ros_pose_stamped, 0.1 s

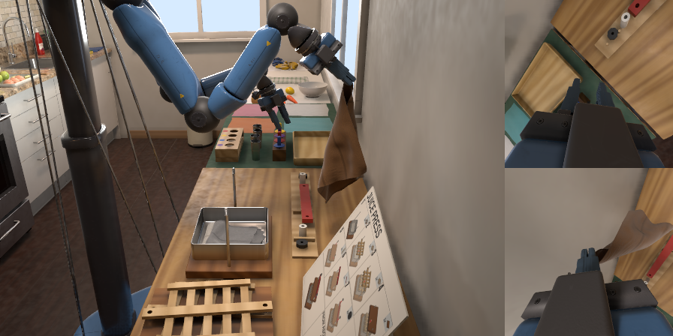R 624 -340 460, 74 -10 -67, -67 -10 -73, 1. L 563 190 184, 38 -17 -91, -88 -36 -31, 34. Base. Camera 232 -1426 709, 12 91 -40, 99 -14 -3
right_pose: {position: {x: 0.6239, y: -0.3398, z: 0.4596}, orientation: {x: -0.663, y: 0.627, z: -0.333, w: 0.237}}
right_gripper: {position: 0.0014}
left_pose: {position: {x: 0.5631, y: 0.1902, z: 0.1835}, orientation: {x: -0.796, y: 0.566, z: -0.209, w: 0.043}}
left_gripper: {position: 0.0337}
base: {forward: 0.0000, left: 0.0000, turn_left: 0.000}

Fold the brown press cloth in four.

right_pose: {position: {x: 0.6222, y: -0.3226, z: 0.4613}, orientation: {x: -0.708, y: 0.575, z: -0.346, w: 0.218}}
right_gripper: {position: 0.0002}
left_pose: {position: {x: 0.5605, y: 0.1892, z: 0.1898}, orientation: {x: -0.788, y: 0.565, z: -0.245, w: 0.026}}
base: {forward: 0.0000, left: 0.0001, turn_left: 0.000}
